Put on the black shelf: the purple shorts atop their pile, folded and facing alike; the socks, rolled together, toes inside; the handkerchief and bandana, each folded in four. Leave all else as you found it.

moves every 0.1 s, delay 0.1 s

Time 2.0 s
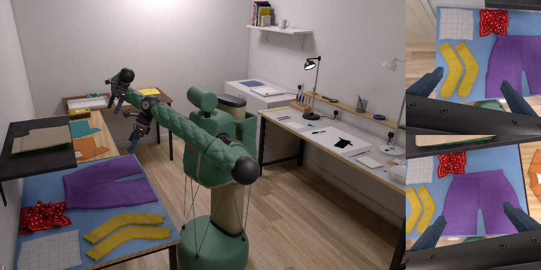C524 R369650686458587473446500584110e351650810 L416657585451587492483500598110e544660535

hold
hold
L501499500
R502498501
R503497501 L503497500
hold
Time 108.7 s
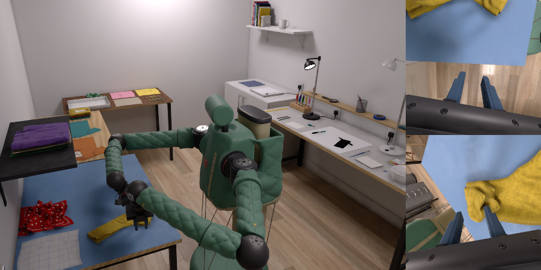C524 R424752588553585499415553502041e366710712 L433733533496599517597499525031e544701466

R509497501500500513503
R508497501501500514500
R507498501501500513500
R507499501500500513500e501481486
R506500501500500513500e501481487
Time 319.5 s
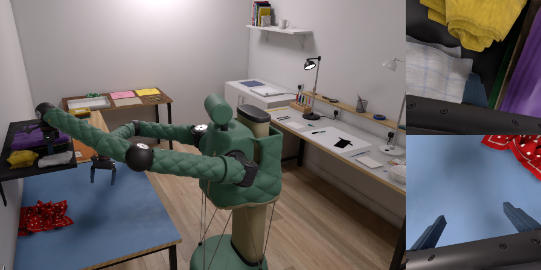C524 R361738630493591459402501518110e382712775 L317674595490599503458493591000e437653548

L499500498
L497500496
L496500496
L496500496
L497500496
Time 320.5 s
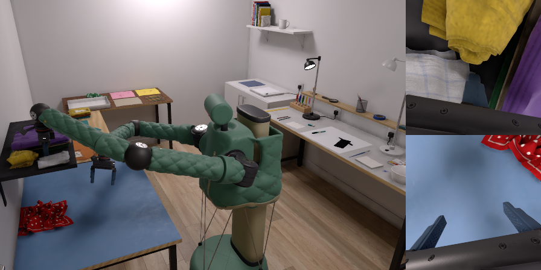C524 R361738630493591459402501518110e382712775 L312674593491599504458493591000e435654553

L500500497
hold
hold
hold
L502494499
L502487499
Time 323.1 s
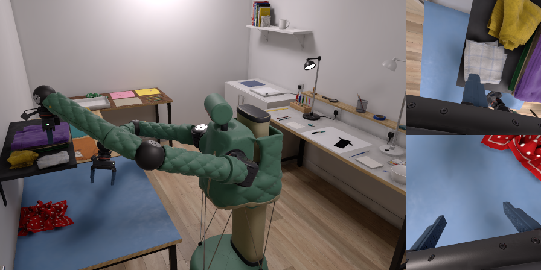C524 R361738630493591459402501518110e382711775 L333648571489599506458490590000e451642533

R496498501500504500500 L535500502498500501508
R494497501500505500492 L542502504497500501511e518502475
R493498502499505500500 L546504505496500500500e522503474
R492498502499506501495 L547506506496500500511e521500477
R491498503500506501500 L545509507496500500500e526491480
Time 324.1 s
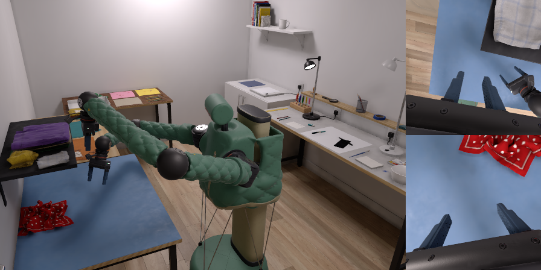C524 R351737632483590459408500538088e383711776 L371659577485599494460500592036e476639507

R492499502500506500500 L512543509499502503500e499521489
R493498502499506500497 L510542509499502502507e497521491
R493498502499506501500 L508542508499502502500e495522492
R493498502500506501496 L506543507500502503508e494523492
R493498501500505500500 L504543507500503503500e493522494
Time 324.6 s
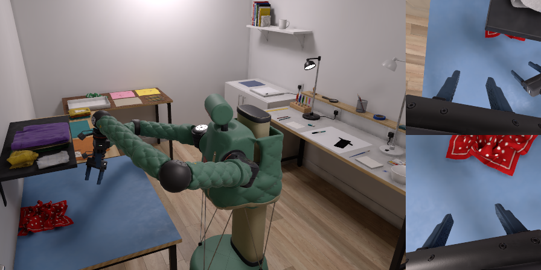C524 R346737633478589461413500549081e383711776 L376683582480598491463501593051e478648501

R492498501500505500496 L502542507499503503500e491522496
R491498503500506500500 L498543507498503504500e490523497
R491498503499507501496 L494543505498503506500e490524497
R491498502499507501500 L489541504499504507500e489524499
R491498502500507501496 L484540504499504507500e487524501
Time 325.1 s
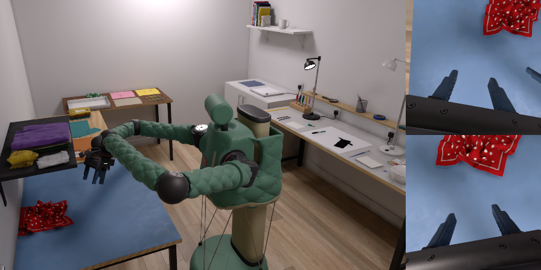C524 R341737635473589463419500558069e383711776 L375707586472596490468500595059e476658498

R492497502500506500500 L479539503498504507500e484525503
R492498502499506500497 L476537502498504507500e483524505
R491498502499506501500 L474535501498504507500e483524506
R492498502500506501500 L473533501498503507500e483523507
R495497501500505500500 L478525500499502506500
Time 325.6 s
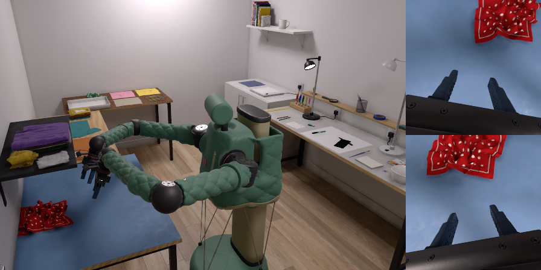C524 R335737636469588466426500568062e382711775 L363728588460591490475500597059e469669499

R497498501500503500500 L484516500500502504500
L492507499
R501498500500500501497
R501498499500500500497
R501498499
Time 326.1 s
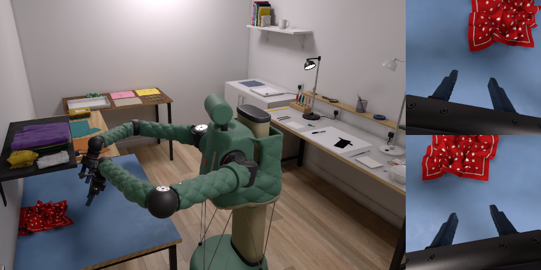C524 R333737637467588467430500571062e382710775 L355737588455589490478500598059e465674500

L501499499
hold
hold
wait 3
L501499501
L500499501
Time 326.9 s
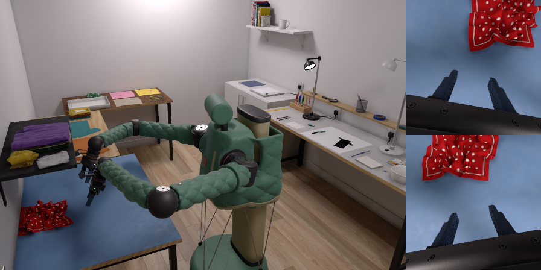C524 R333737637467589467430500571059e382710775 L355737588455589490478500598059e465674500

hold
hold
hold
R501500499502498501500 L501500499498502500500
R500503499503495501500 L500503499497505498500
R498505498505492502500 L498505499497508497500
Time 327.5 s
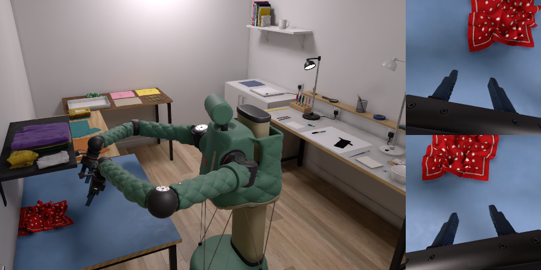C524 R333737636467589468429499570059e382710774 L355737588455588490479501598059e465674501

R496507497507490502500 L496507499496510496500
R496508496507489502500 L496508499495511496500
R495508497507488502497 L495508499495511496497
R494507498507488502500 L495507498495512496500e491502508
R494506497507488502500 L494507497495511496500
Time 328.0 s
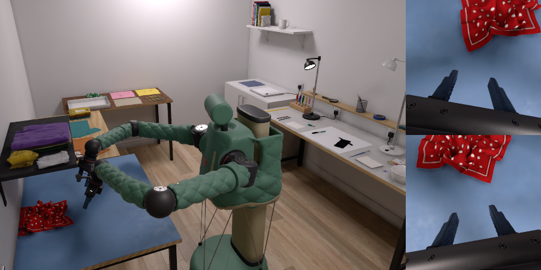C524 R330742635470591473416489553056e380711770 L352743587460591490500510599058e462675503

R494506496508489502500 L494506497495511496500
R493506496508489502500e493499485 L494507498495511495500
R493506496507489502500e494498487 L493506497495511496500
R492506496507488502500 L493506497495511496500
R492506496507488502497 L493506497495511496497
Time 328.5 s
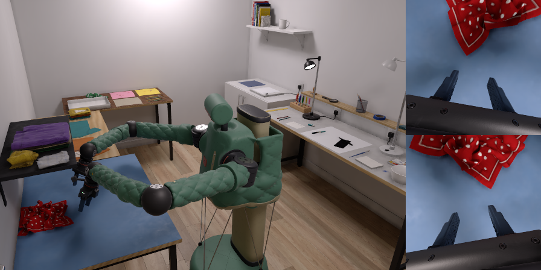C524 R325747633472594479407480532056e377709764 L348747586465593489522519596056e458675507

R491505496508489503500 L492506497495511496500
R491504496507489503500 L492505496496511496500
R491504495507488502500 L492504496496511496497
R490504495507488501500 L492504496496511495500
R490503495506489499500 L492504497497511495500
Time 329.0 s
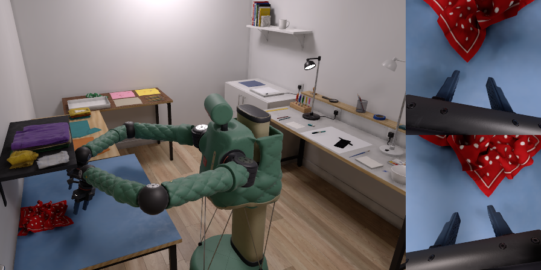C524 R320750631472595485404474510053e375709759 L343750584471595488541523588052e455677510

R491503495505489497500 L491503498499511495500
R491503495505488496500 L491503497500512494500e488510511
R490502495505488496500 L491502496500512493500e488509512
R489501494505488496500 L490501496501511493500
R488501494505488496500 L489502496501511494500
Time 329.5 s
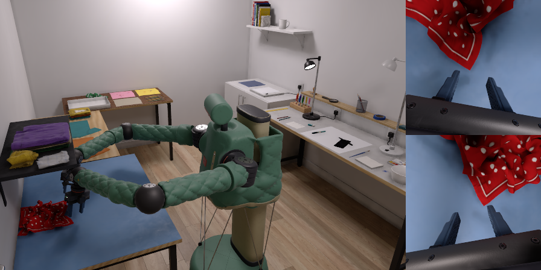C524 R314753629481598490403479486053e372708752 L338753583480598492562519576052e451679514

R487502493505488495500 L488502496501511494500
R486503494505489495500e493500472 L488503495500511494500
R484504493504489495500e493498471 L486505495501511493500
R483508492504491494500e493504466 L484509494502509493500
R482513491505493493500e493509460 L483513493502507492500
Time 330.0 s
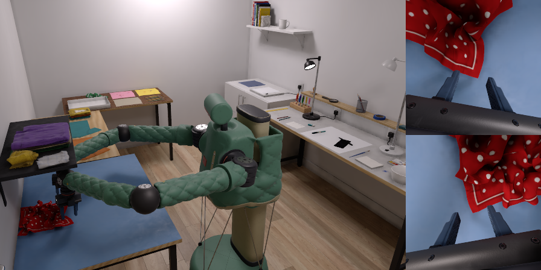C524 R306755625492600495407490463053e369706741 L331755580491600497578509562052e445684519

R487516493504496495500e495510467 L488515495502503494500
R495515497502499497500e498511480 L496516498501501497500
R500508499e499508488 L500509499
hold
hold
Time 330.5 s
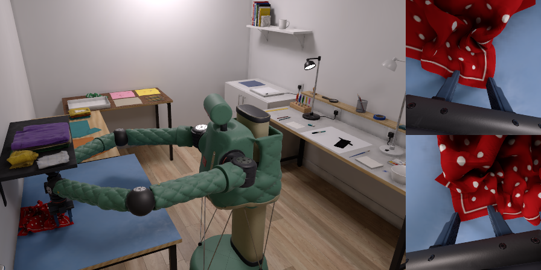C524 R300763623501600500410501457053e368709731 L325763578500600500582500557052e440690526

hold
hold
R499500499 L501500499
R499500499 L500501499
R499501499 L500501499
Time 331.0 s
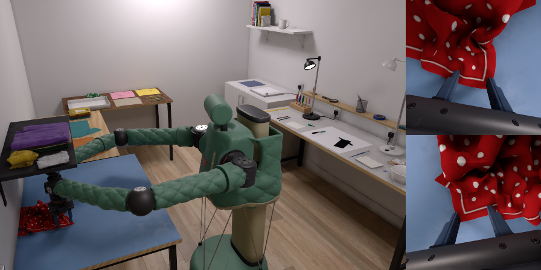C524 R300763622500600500410500457053e368709730 L325764578500600500582500557052e440691526

R499501499 L500500499
L501499499
R501498499
R501498499
hold
hold
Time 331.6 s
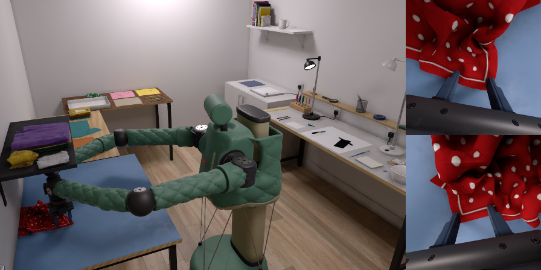C524 R299764622500600500410500457053e367710729 L324764578500600500582500557052e440691526

R501499500 L501500500
R501501500 L501501500
R502502499 L501501500
R502502499 L501502500
R501502500500500500497
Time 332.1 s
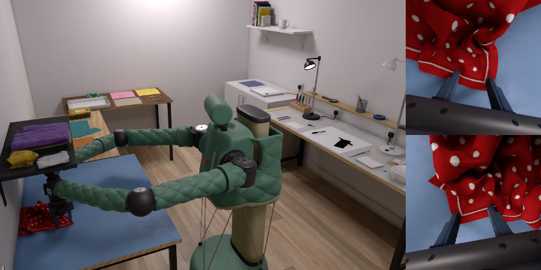C524 R299765622500600500410500457053e368710729 L324765578500600500582500557052e440692526

R501502500500500500490 L501501499500500500490
R501502500500500500490 L501502499500500500490
R501502500500500500497 L501502500500500500490
L502502500500500500497
hold
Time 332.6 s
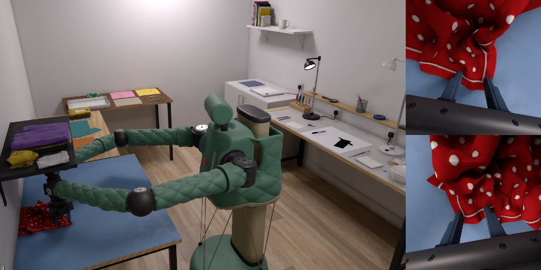C524 R299765622500600500410500457040e368710729 L324765578500600500582500557042e439692526

hold
L501501500
hold
R502501500500500500490 L501502500500500500490
R502501500500500500490 L502502500500500500490
R501501500500500500490 L502501500500500500497
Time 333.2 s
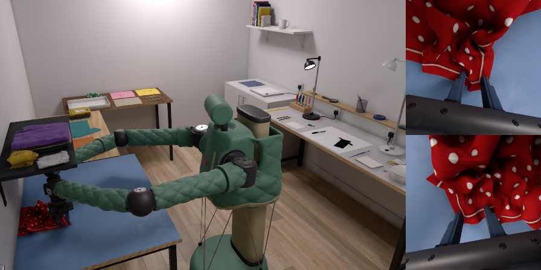C524 R299765622500600500410500457039e368710729 L324765578500600500582500557029e439692526

R501502500500500500497
hold
hold
R502501500
L501502499
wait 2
R501502499 L502501500
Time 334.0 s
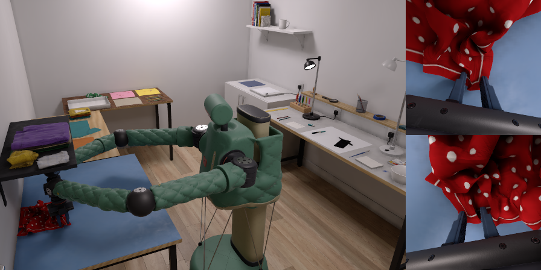C524 R299765622500600500410500457027e368710730 L324765578500600500582500557027e439692526

hold
R502502500501500500490 L501501500500500500490
R502501500501500500490 L501502499500500500490
R502501500500500500495 L502502499500500500490
L502502500500500500497
